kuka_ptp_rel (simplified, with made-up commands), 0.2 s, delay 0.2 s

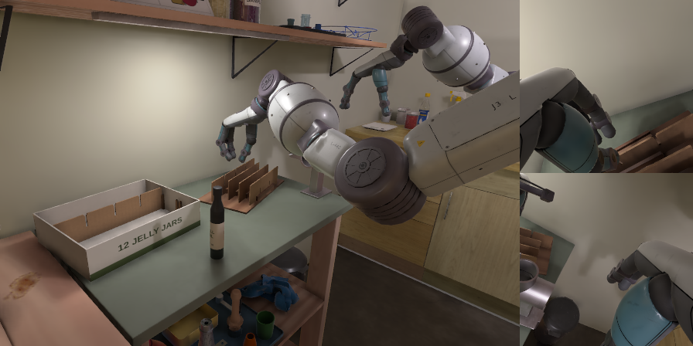R joints 82 35 -56 118 36 -98 62, 697 -59 273, 0 0 -100, 100 0 0, 119, tips 21 -14 152, 30 130 154, 6 130 155. L joints 68 21 -31 77 7 -77 47, 928 245 108, 7 3 -100, -91 -40 -8, 15, tips 22 -40 153, 30 -75 154, 5 -76 154. Torso joints 464. Base. Camera 159 853 408, 69 -64 -34, -66 -75 5

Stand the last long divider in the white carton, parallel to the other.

L: PTP_REL {A1 -0.65, A2 -0.35, A3 -0.09, A4 -1.20, A5 -0.60, A6 1.57, A7 0.31}
L: GRIP(7.6)
L: SET_thumb({thumb_x 0.0, thumb_y -3.9, thumb_z 0.0})
L: SET_index({index_x 0.0, index_y 4.1, index_z 0.0})
L: SET_middle({middle_x 0.0, middle_y 4.1, middle_z 0.0})
